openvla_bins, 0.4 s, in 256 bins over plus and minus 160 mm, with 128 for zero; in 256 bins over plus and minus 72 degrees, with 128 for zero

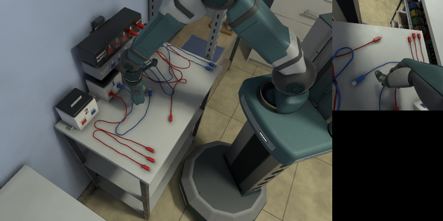R -120 -66 982, -17 -4 98, 13 99 7, 0, tips 52 53 114, 20 45 120, 5 40 64. Base. Camera 841, 5 -56 -82

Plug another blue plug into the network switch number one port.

141 123 152 127 141 146 0 128 128 128 128 128 128 128 128 128 128 128 128
